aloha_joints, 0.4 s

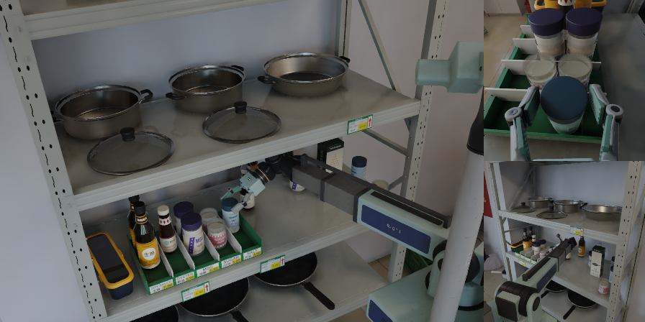R joints -15 88 114 114 62 -80 -86, 701 376 112, -6 88 -47, 100 7 0, 66. Torso joints 628. Base. Camera -533 889 1075, 78 -36 -51, -44 -89 -5
[-0.257, 1.544, 0.114, 0.114, 1.081, -1.393, -1.506, 0.69, 0.628, 0.000, 0.000, 0.000]

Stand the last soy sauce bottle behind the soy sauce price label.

[-0.218, 1.578, 0.112, 0.111, 1.078, -1.444, -1.494, 0.69, 0.628, 0.000, 0.000, 0.000]
